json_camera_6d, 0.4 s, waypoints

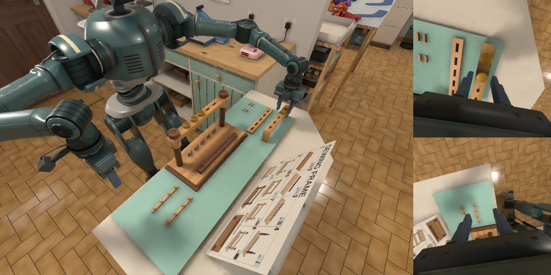R -257 106 546, 2 68 74, -78 -45 43, 48. L 350 -128 928, 3 67 74, 78 45 -44, 40. Base. Camera 712, -2 -68 -74
{"right": {"position": [-0.257, 0.106, 0.546], "rotation": [-0.626, 0.581, -0.521, -0.780, -0.452, 0.434], "gripper": 0.048}, "left": {"position": [0.350, -0.128, 0.928], "rotation": [0.631, -0.583, 0.511, 0.775, 0.452, -0.441], "gripper": 0.040}, "base": [0.000, 0.000, 0.000]}

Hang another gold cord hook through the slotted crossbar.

{"right": {"position": [-0.258, 0.105, 0.546], "rotation": [-0.626, 0.580, -0.521, -0.780, -0.452, 0.434], "gripper": 0.048}, "left": {"position": [0.350, -0.122, 0.935], "rotation": [0.630, -0.584, 0.512, 0.776, 0.451, -0.441], "gripper": 0.040}, "base": [0.000, 0.000, 0.000]}
